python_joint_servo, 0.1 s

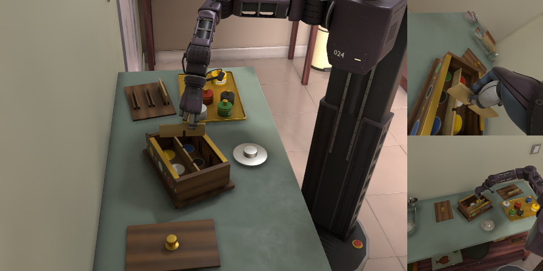R joints 96 58 -112 90 89 -35 -9, 573 -261 162, 12 -13 -99, 77 63 1, 1, tips 12 31 104, 20 44 106, 7 46 105, -8 30 54, -18 33 44. Torso joints 833. Base. Camera 1314 406 914, -60 -50 -62, -65 76 1
arm.servo_j([1.683, 1.020, -1.958, 1.578, 1.545, -0.607, -0.151])
arm.gripper.move(0.001)
arm.move_thumb(0.012, 0.031, 0.104)
arm.move_index(0.020, 0.044, 0.106)
arm.move_middle(0.007, 0.046, 0.105)
arm.move_ring(-0.008, 0.030, 0.054)
arm.move_little(-0.018, 0.033, 0.044)
torso.move(0.833)
base.move(0.000, 0.000, 0.000)

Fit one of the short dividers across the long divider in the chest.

arm.servo_j([1.644, 0.900, -1.930, 1.483, 1.659, -0.599, -0.300])
arm.gripper.move(0.000)
arm.move_thumb(0.015, 0.054, 0.095)
arm.move_index(0.018, 0.036, 0.104)
arm.move_middle(0.005, 0.037, 0.100)
arm.move_ring(-0.008, 0.030, 0.053)
torso.move(0.834)
